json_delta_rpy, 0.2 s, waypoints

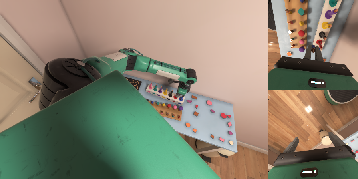R 409 -560 254, 0 0 -100, 0 100 0, 110. L 606 197 132, -1 1 -100, 86 51 0, 14. Base. Head 52 57. Camera 98 53 863, 33 43 -84, 79 -62 0

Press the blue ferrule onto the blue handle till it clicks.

{"right": {"position": {"x": 0.4, "y": 0.1, "z": 0.2}}, "left": {"position": {"x": 42.0, "y": -17.5, "z": 16.2}, "rotation": {"roll": -0.1, "pitch": -0.1, "yaw": -2.6}, "grip": 0.00}}
